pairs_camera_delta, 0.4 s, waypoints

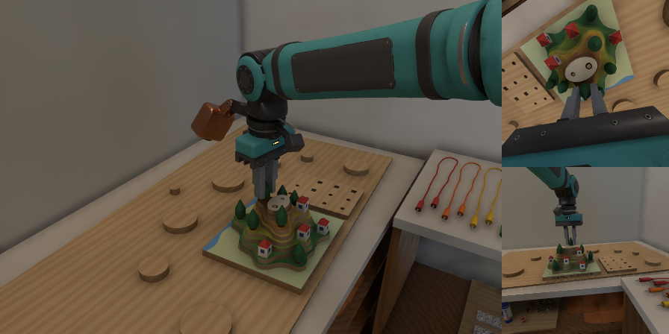R 27 42 797, 0 87 49, -70 35 -62, 20. Camera 503, -1 -87 -49

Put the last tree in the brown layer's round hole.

position x=+0 y=-2 z=-1 rotation rx=+0.3 ry=+0.2 rz=-0.3 grip=+10
